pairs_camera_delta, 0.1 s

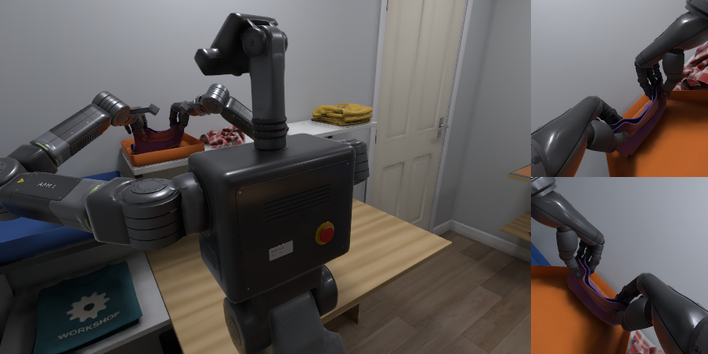R -316 -170 1047, -41 69 59, -71 -65 27, 2, tips 17 37 125, 21 54 126, 5 54 125, -13 47 122, -28 50 109. L -410 -145 995, -3 60 80, 13 79 -60, 2, tips 17 -38 125, 21 -55 126, 4 -54 126, -12 -48 122, -27 -49 109. Base. Camera 1493, -5 -94 -35

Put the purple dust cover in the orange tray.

R: position x=+2 y=+6 z=-1 rotation rx=-1.1 ry=+0.5 rz=-1.2 grip=-2 thumb thumb_x=-1 thumb_y=+10 thumb_z=-3 index index_x=-1 index_y=-6 index_z=-2 middle middle_x=+0 middle_y=-2 middle_z=-1 ring ring_x=+0 ring_y=+0 ring_z=+0 | L: position x=+2 y=+6 z=-1 rotation rx=-1.7 ry=+0.1 rz=-0.1 grip=-2 thumb thumb_x=-1 thumb_y=-10 thumb_z=-3 index index_x=-1 index_y=+7 index_z=-3 middle middle_x=+0 middle_y=+3 middle_z=-1 ring ring_x=+0 ring_y=+1 ring_z=+0 | base forward=+0 left=+0 turn_left=+0.0
